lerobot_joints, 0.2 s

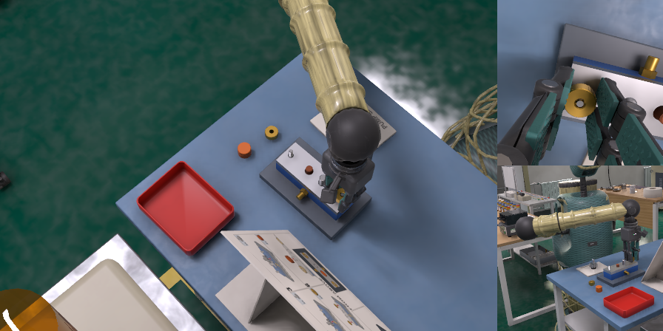R joints 105 22 93 101 -75 -96 -120, 667 79 86, 0 0 -100, 34 -94 0, 24. Torso joints 432. Camera 999 560 1360, -13 -43 -89, -93 38 -4
{"j1.pos": 104.6, "j2.pos": 22.1, "j3.pos": 93.5, "j4.pos": 100.9, "j5.pos": -74.9, "j6.pos": -96.1, "j7.pos": -120.0, "grip.pos": 22, "t1.pos": 432.1}

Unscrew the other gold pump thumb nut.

{"j1.pos": 104.4, "j2.pos": 22.1, "j3.pos": 93.5, "j4.pos": 100.7, "j5.pos": -74.6, "j6.pos": -96.2, "j7.pos": -123.1, "grip.pos": 15, "t1.pos": 432.2}
